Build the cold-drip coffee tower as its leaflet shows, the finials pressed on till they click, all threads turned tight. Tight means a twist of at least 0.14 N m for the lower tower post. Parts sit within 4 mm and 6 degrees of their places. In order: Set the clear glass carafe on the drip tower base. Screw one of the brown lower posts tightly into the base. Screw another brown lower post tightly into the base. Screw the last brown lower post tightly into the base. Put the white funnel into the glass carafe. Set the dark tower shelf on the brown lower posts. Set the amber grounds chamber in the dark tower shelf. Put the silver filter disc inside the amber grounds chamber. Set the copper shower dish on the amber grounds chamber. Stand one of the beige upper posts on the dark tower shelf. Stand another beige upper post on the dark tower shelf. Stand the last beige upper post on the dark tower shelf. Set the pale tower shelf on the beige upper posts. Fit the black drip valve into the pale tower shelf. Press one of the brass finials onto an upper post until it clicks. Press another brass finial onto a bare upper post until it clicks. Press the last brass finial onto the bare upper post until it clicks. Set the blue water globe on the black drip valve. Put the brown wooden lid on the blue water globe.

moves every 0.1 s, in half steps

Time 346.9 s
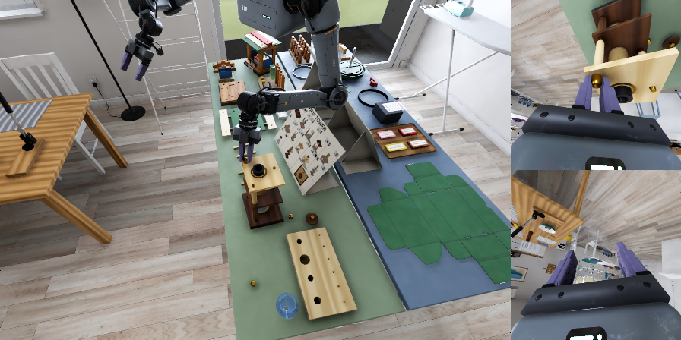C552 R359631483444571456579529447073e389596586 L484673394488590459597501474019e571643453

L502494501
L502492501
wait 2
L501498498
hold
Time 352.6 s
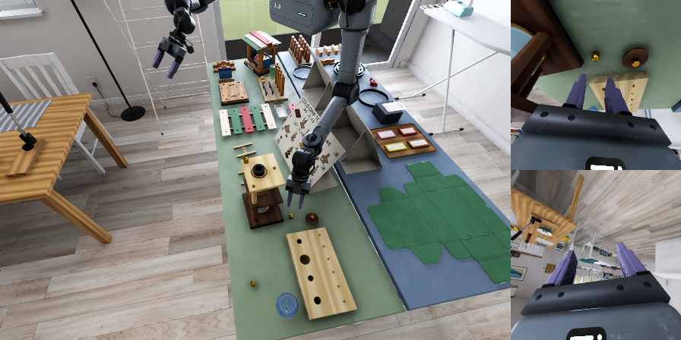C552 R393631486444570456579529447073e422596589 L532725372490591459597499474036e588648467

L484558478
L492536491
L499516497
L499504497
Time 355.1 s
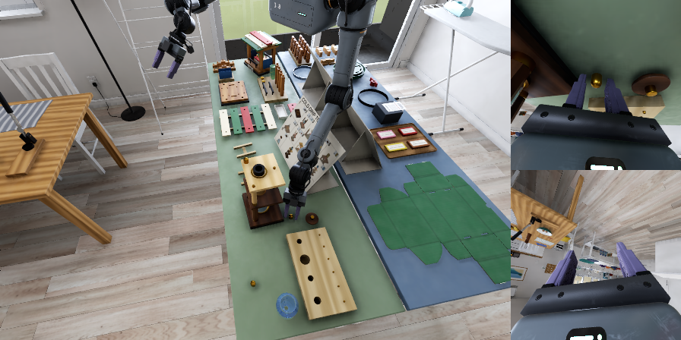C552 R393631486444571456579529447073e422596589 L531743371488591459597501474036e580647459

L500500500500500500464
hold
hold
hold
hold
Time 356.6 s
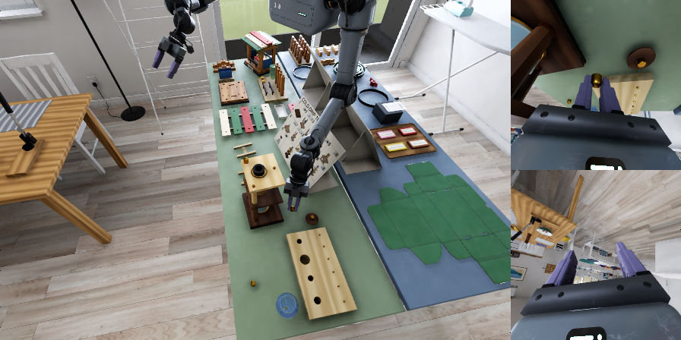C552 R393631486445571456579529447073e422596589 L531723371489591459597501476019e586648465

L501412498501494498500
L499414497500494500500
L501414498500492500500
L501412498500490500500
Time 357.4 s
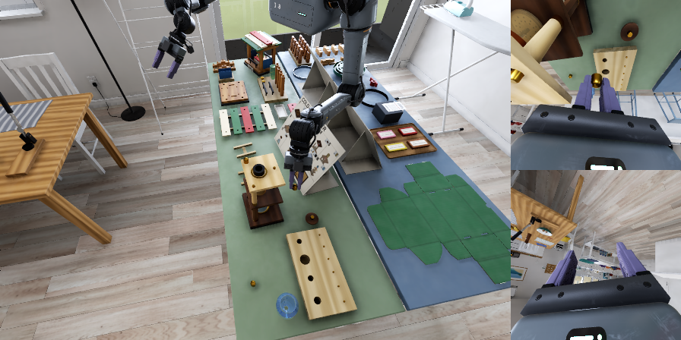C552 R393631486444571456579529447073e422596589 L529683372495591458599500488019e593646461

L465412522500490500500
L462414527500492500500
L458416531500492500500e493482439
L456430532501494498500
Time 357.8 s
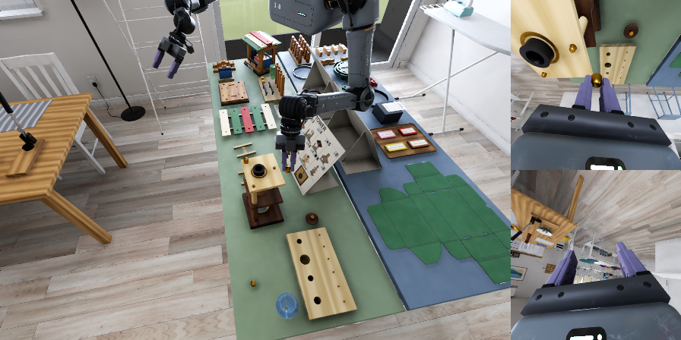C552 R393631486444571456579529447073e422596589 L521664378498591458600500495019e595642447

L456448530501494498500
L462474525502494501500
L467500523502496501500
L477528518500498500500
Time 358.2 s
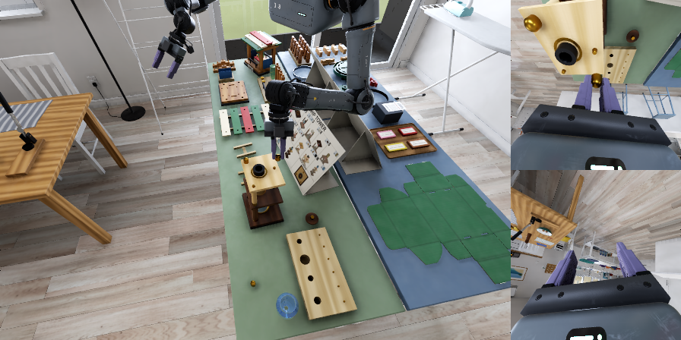C552 R393631486444571456579529447073e422596589 L513658384500591458600500499019e591640439

L487546508
L494544504
L499530502
L500516500
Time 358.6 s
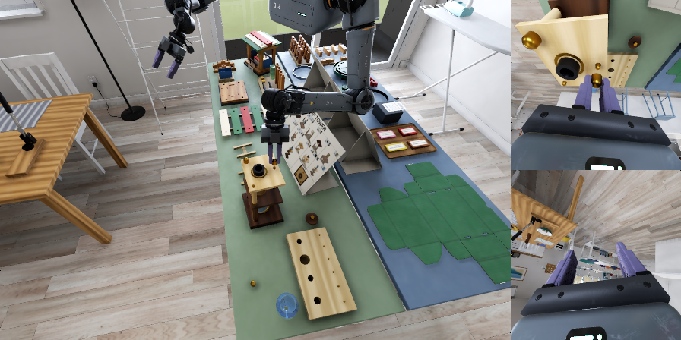C552 R393631486444571456579529447073e422596589 L511666386500591458600499499019e592640441

hold
L500500500500498500500
hold
hold
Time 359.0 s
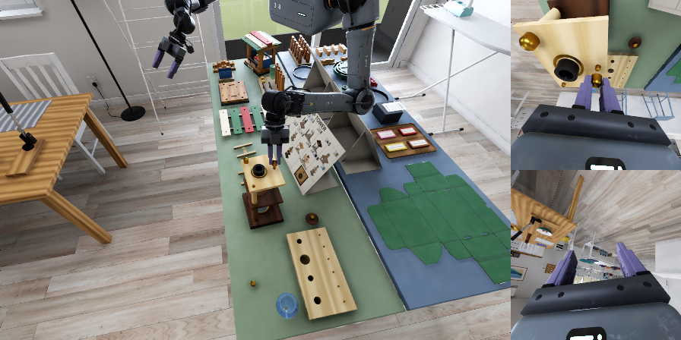C552 R393631486444571456579529447073e422596589 L511667386500591458600500500019e592640441

hold
L500504500
L500510500
L501512503
L501510503
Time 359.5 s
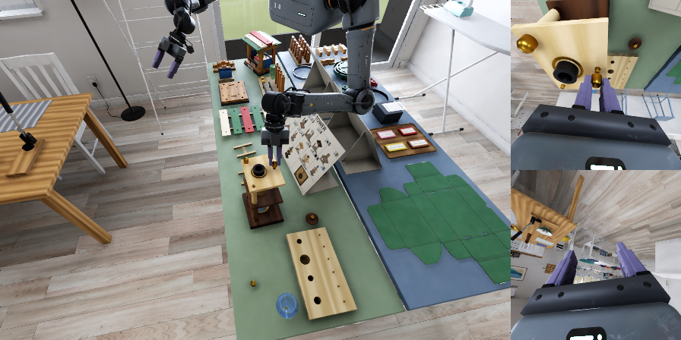C552 R393631486444571456579529447073e422596589 L511669386501591458600500500019e592640441

L500510500499500502500
L499510497
L500512500
L500510500
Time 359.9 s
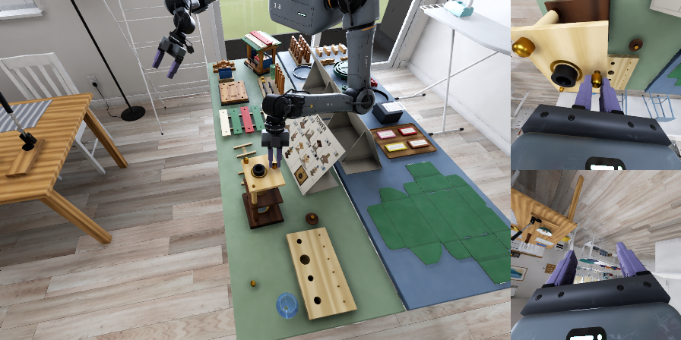C552 R393631486444571456579529447073e422596589 L511671386500591458600500500019e593641442

L500510500
L500510500
L500512500
L500512500
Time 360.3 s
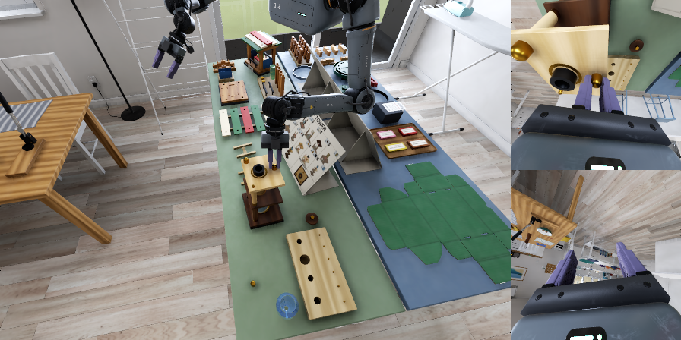C552 R393631486444571456579529447073e422596589 L511673386499590457600501500019e593641442

L501518503
L499500502500500500500
hold
hold
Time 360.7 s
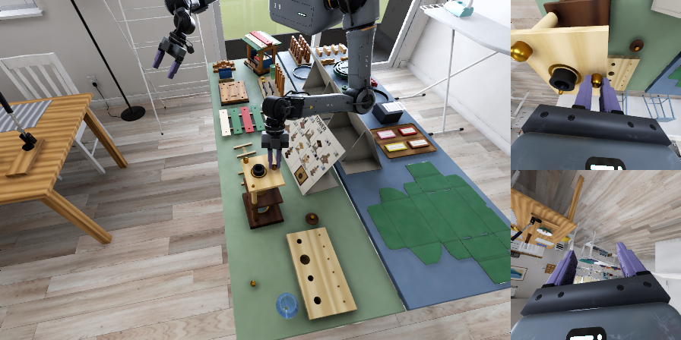C552 R393631486444571456579529447073e422596589 L511673386500590457600501500019e593641442

L501498498
hold
hold
L500496500503500499500
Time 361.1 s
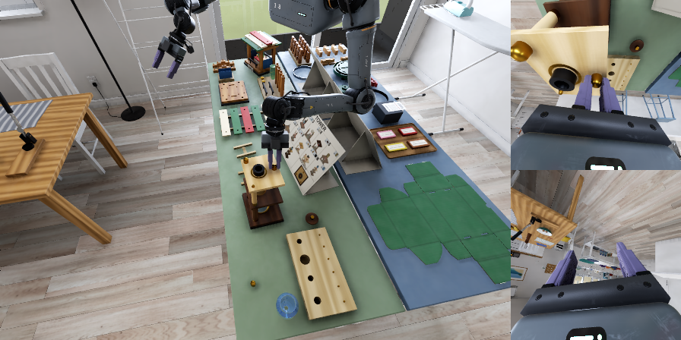C552 R393631486444571456579529447073e422596589 L511673386500590457600501500019e593641442

L500492500
L500494500500500500500
hold
hold
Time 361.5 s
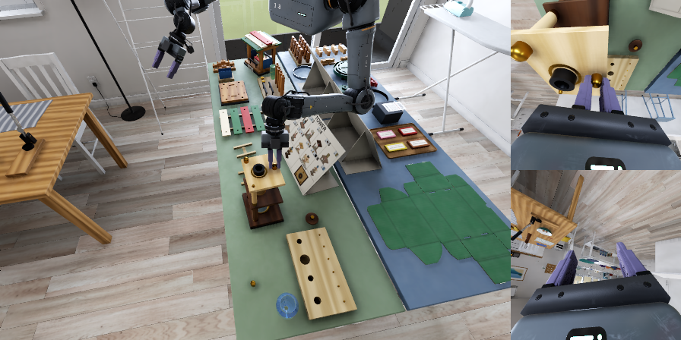C552 R393631486444571456579529447073e422596589 L511672386500591458600500500019e593641442

hold
L498502499
L498504499
hold
hold
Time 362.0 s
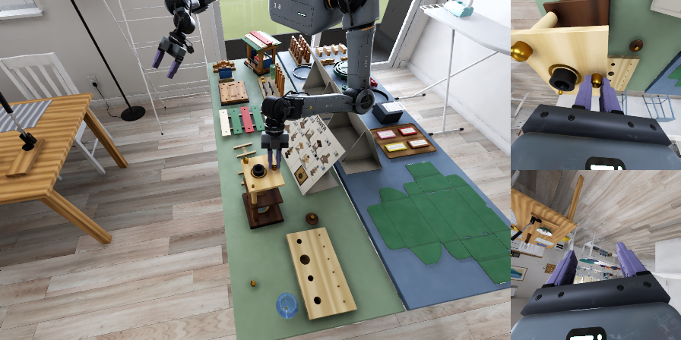C552 R393631486444571456579529447073e422596589 L511673386500591458600500500019e593641442

hold
hold
L500500500500500500513
hold
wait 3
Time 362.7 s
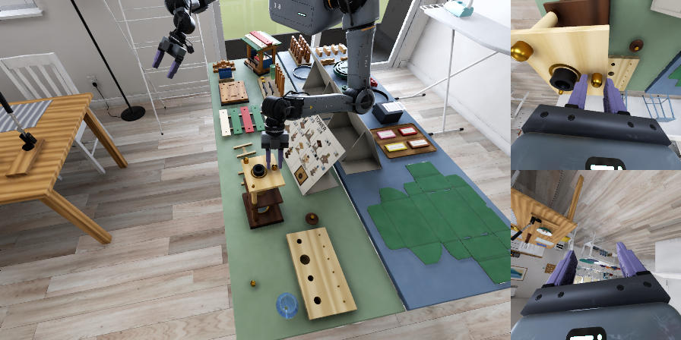C552 R393631486444571456579529447073e422596589 L511673386500591458600500500032e593641442

hold
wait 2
L500488500
L502474501
L500454500
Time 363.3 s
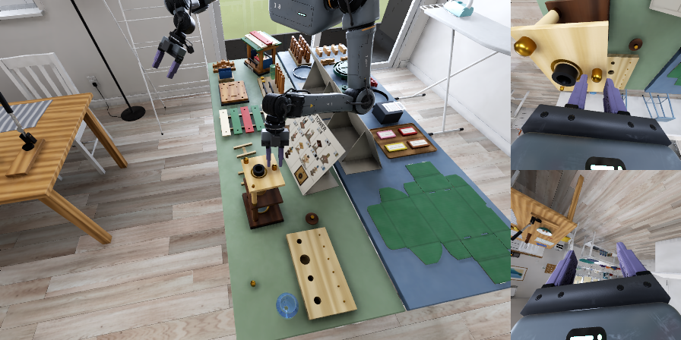C552 R393631486444571456579529447073e422596589 L511669386500591458600500500032e593641442

L500440500
L500448500
L500468500
L500484500
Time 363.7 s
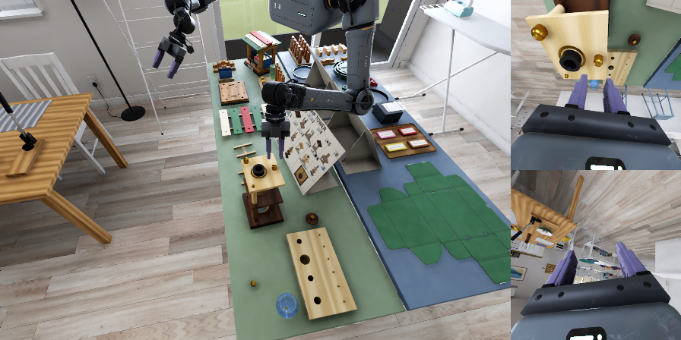C552 R393631486444571456579529447073e422596589 L511659386500591458600500500032e591640439

hold
hold
hold
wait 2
B502506493
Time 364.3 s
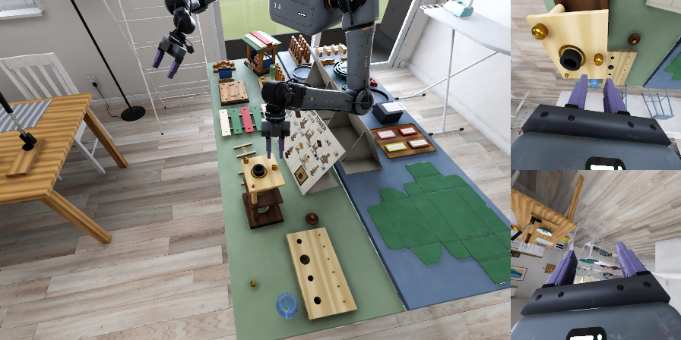C552 R393631486444571456579529447073e422596589 L511659386500591458600500500032e590640439

B505517481
B508529467
B512539455
L501500498 B515547446
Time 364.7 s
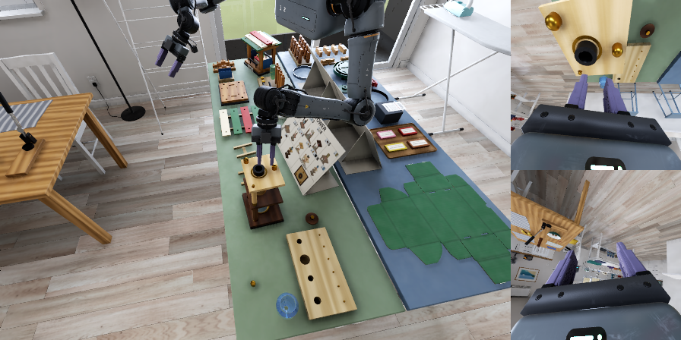C552 R395631490440571463573529438073e433596589 L501659377495591458599500489032e587640424

B517554439
B519558434
B520559432
B519558432
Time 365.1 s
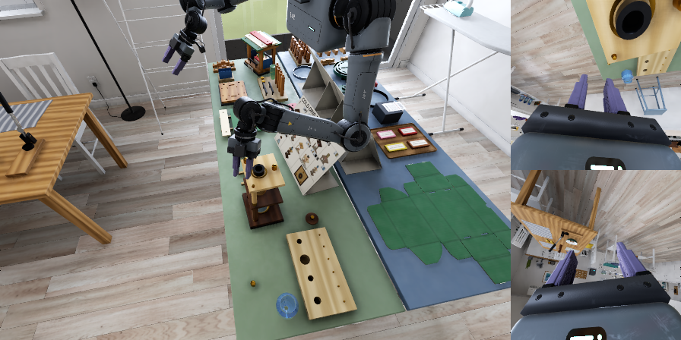C552 R400631496433570476559529424073e457596586 L480659364487591460595500469032e574640393

B518555436
B516550443
B513542451
B510532462
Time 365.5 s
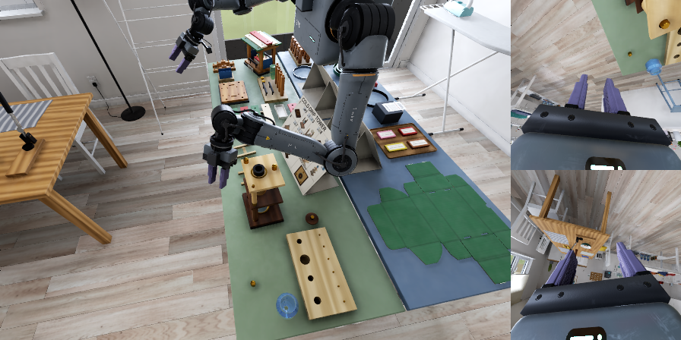C552 R404631501430570487545529416073e477596579 L461659357480591463588500453032e558640368

B507522475
B503510488
hold
hold
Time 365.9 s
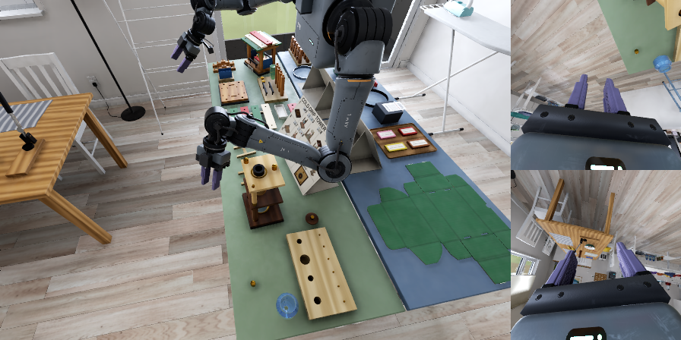C552 R405631502430571490542529414073e482596577 L457659356479591464587500450032e552640362

hold
hold
hold
L505512493500496500504
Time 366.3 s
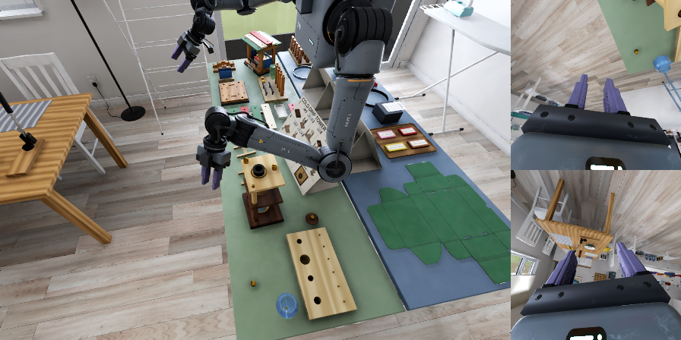C552 R405631502430571490542529414073e482596577 L457659356479591463587500450032e553640362

L511528483500492500500
L518550468500486500500
L525568452500480500500
L535582435500476500500
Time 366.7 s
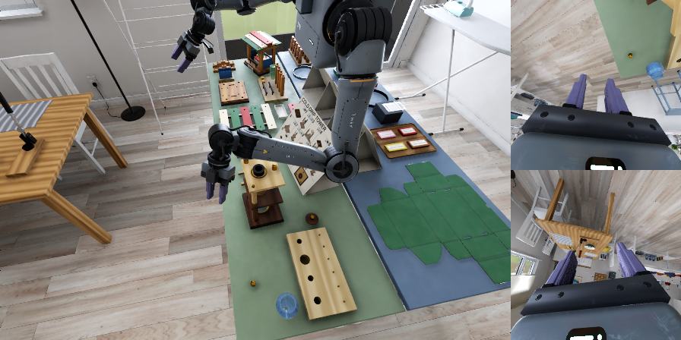C552 R405631502430571490542529414073e482596577 L462672347484591461592500462036e558640362

L545588423500472500500
L548588418500468500500
L549586414498466500500
L549588412498464500500
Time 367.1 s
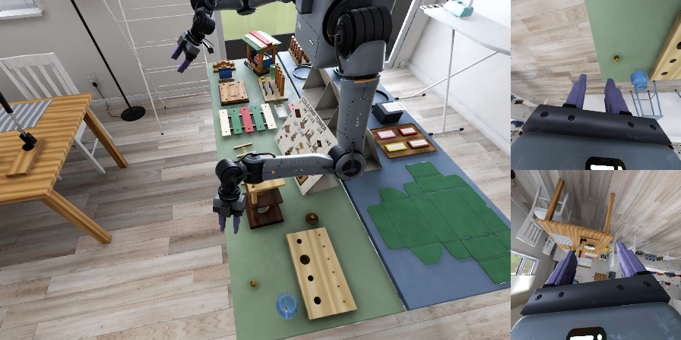C552 R405631502430571490542529414073e482596577 L473692329494591458599499486036e564642365

L549588414500464502500
L550588416500466502500
L548588416498468500500
L541586424498470500500
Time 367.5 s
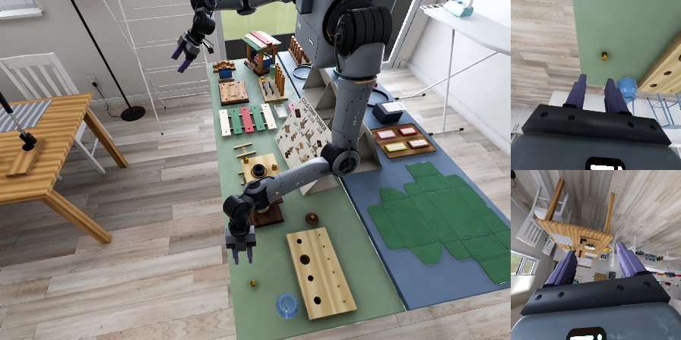C552 R405631502430571490542529414073e482596577 L484712310505591458599500512036e561644371

L534586438500474500500
L525584456500480500500
L516576470498486500500
L507556484
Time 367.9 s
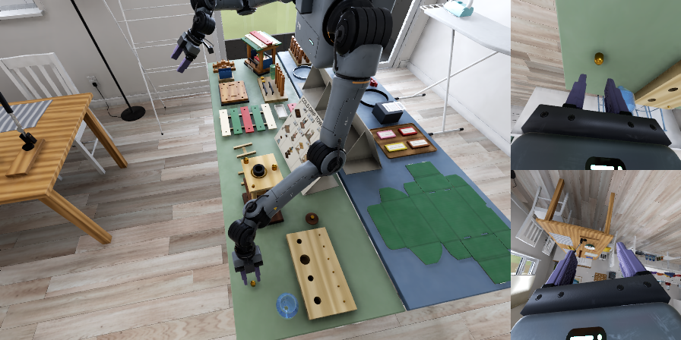C552 R405631502430570490542529414073e482596577 L490729301511590459597500526036e550643372

L501532494500498502500
L498514498
L498504500
hold
hold
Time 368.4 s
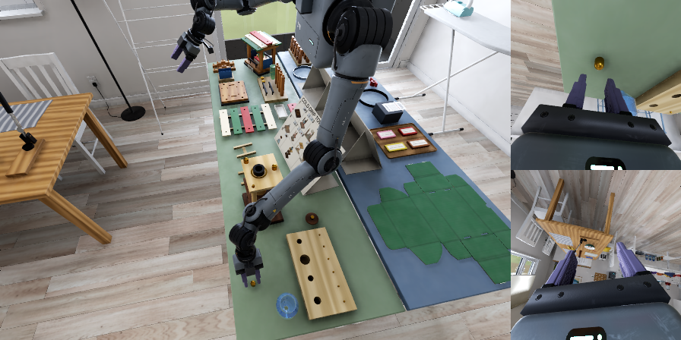C552 R405631502430571490542529414073e482596577 L489732300511591459597500526036e547643371

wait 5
L502506502
L503512504
L503522504
L500530502
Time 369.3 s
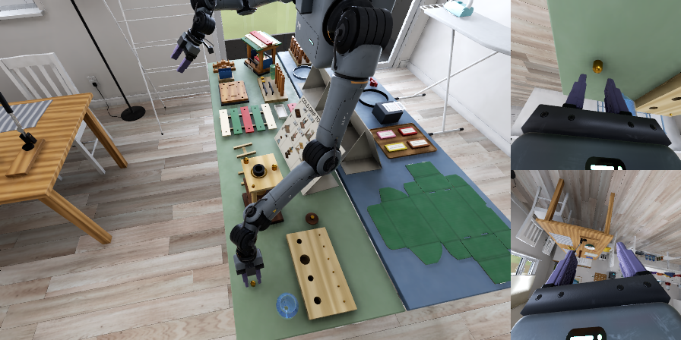C552 R405631502430571490542529414073e482596577 L490734301511591459597500526036e546643372

L500534500
L500534500
L500524500
L500514500
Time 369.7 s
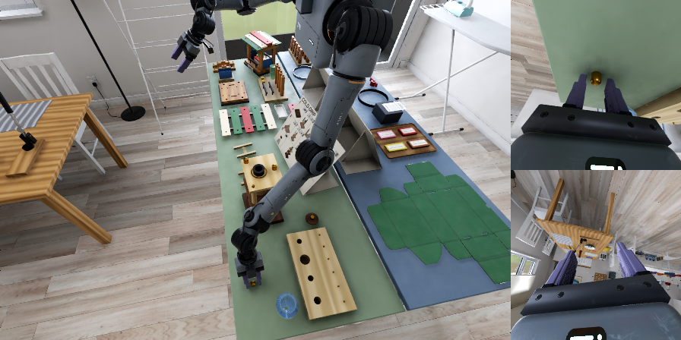C552 R405631502430571490542529414073e482596577 L490742301511591459597500526036e541641371

L500506500
hold
hold
L500500500500500498464
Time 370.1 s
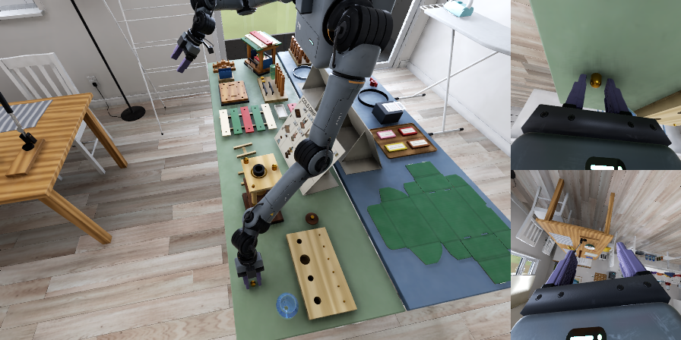C552 R405631502430571490542529414073e482596577 L490743301511591459597500526036e540641371

hold
hold
hold
hold
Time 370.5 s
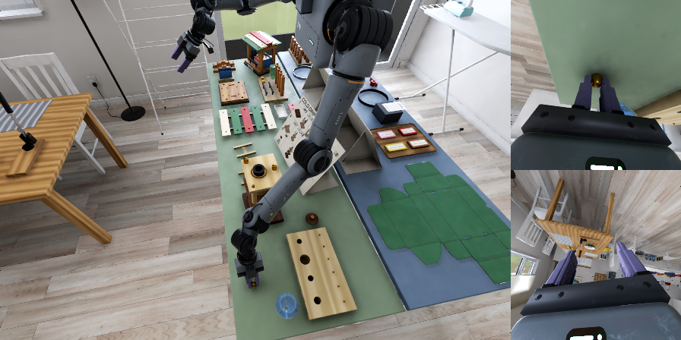C552 R405631502430571490542529414073e482596577 L490743301512591459597499526019e539641370

hold
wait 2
L500492500
L500482500
L502470500e533508501
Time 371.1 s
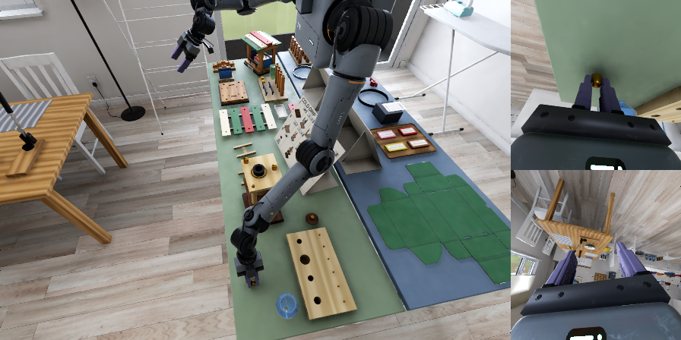C552 R405631502430571490542529414073e482596577 L490740301511591459597500526019e541641371

L502460500
L502466498
L500478500
hold
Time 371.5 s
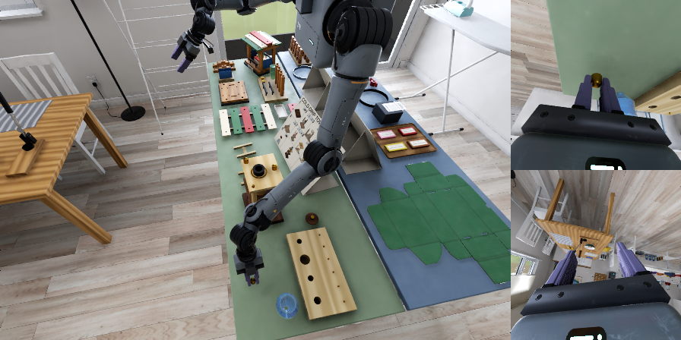C552 R405631502430571490542529414073e482596577 L490734301511591459597500526019e547643371

L500498500
hold
hold
B499499500
B490498500
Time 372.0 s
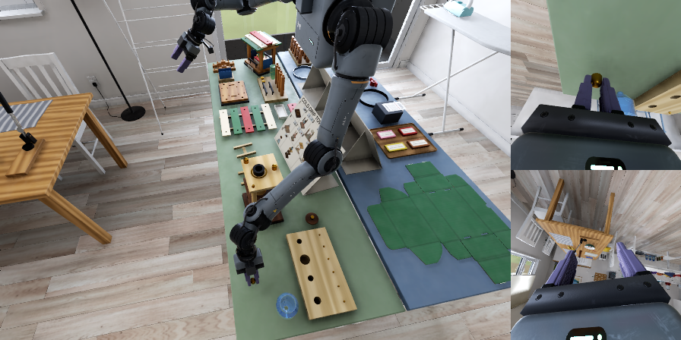C552 R405631502430570490542529414073e482596577 L490733301511591459597500526019e548643371

B476497500
L508502500500500500500 B465496501
B464496501
B474497500
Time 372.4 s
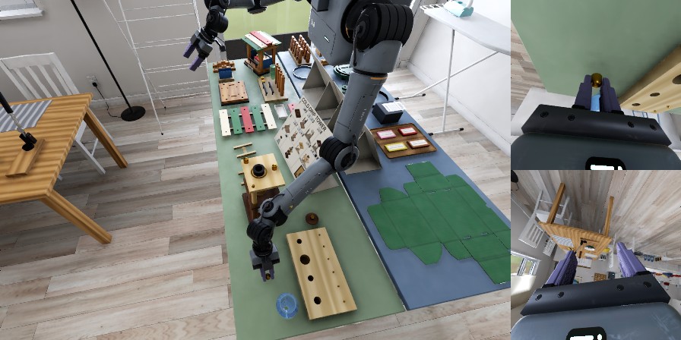C552 R420631506430571490542529414073e495596581 L505734305511591459597500526019e561643375

B489499500
hold
hold
hold
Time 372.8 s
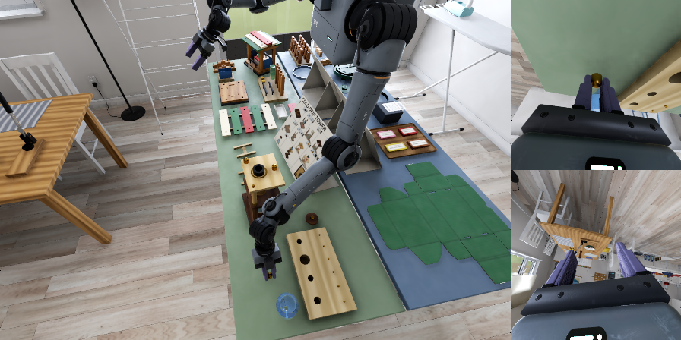C552 R420631506430570490542529414073e497596582 L506734305511591459597500526019e563643376

hold
hold
L500498500
L500488500
L500472500
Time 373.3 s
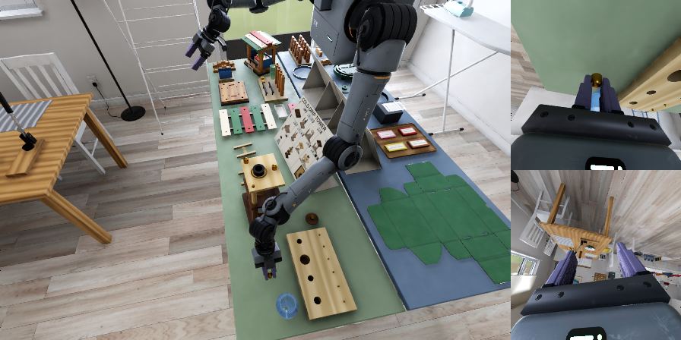C552 R420631506430571490542529414073e497596582 L506732306511591459597500526019e564643376

L500450500500504500500
L500430500500508500500
L500418498500510500500
L497412496500514500500
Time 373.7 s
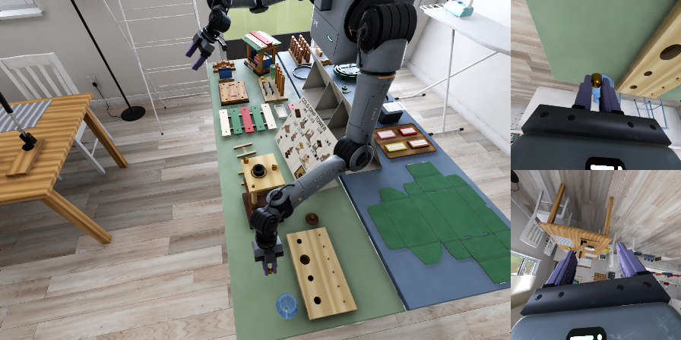C552 R420631506430571490542529414073e497596582 L505715306508591458598500519019e573644376

L498412498500518498500
L500412500500518498500
L498412498500520500500
L496412503500524500500
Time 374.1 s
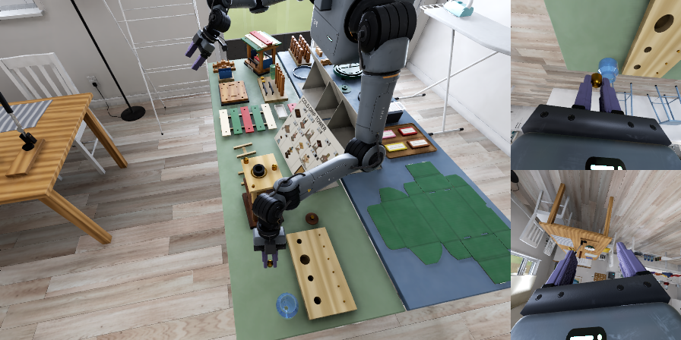C552 R420631506430571489542529414073e497596582 L505695306502590457600500504019e581643374

L493412518500526500500
L491412535500526500500
L485414556502524500500
L481414577502526500500
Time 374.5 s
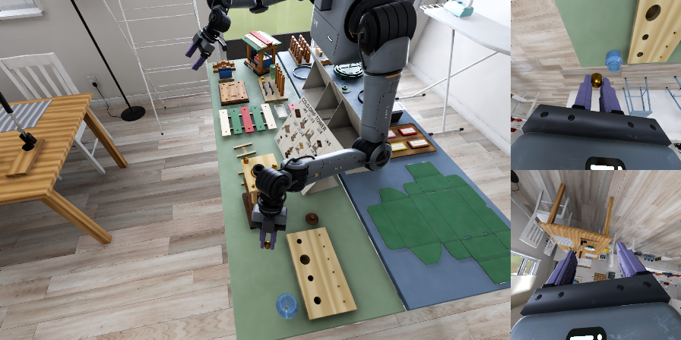C552 R420631506430571490542529414073e497596582 L502676316493591458599500484019e586643376

L477424595500526498500
L475438605500524498500e515496493
L475462607500524500500e512498498
L476484611502522502500e509496496
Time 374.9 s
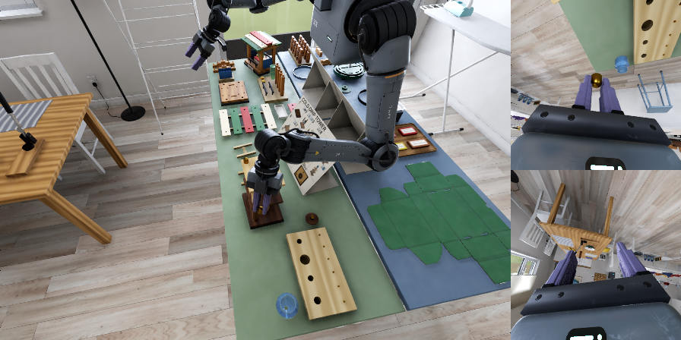C552 R420631506430571490542529414073e497596582 L498664336486590459594500467019e590642374

L476494609502520500500
L474498603502518500500
L478502590500516500500
L485504575500512500500
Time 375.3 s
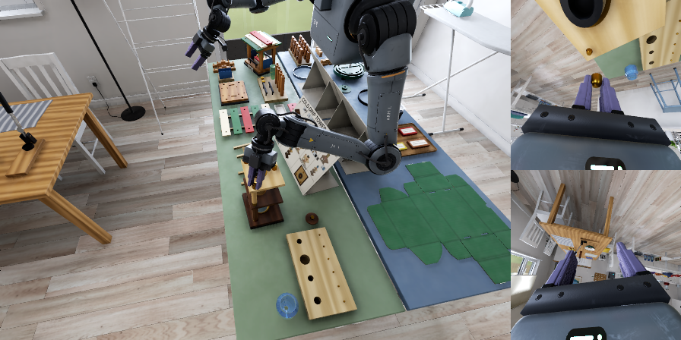C552 R420631507430571490542529414073e497596582 L493663360480590461588499453019e590640369

L490504549502508500500
L492506528502506502500
L495514513
L498520502
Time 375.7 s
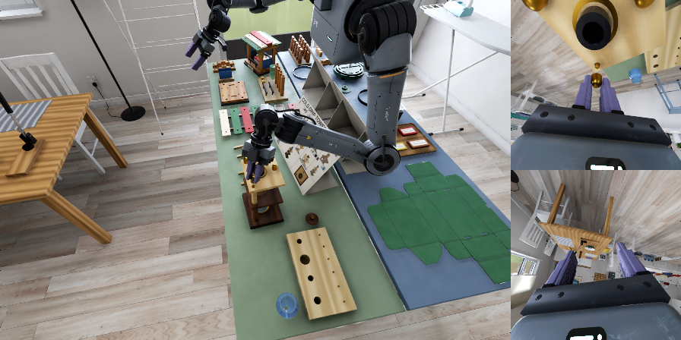C552 R420631506430571490542529414073e497596582 L491665366479590463587500450019e589640368

L500514500
hold
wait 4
L500500498
hold
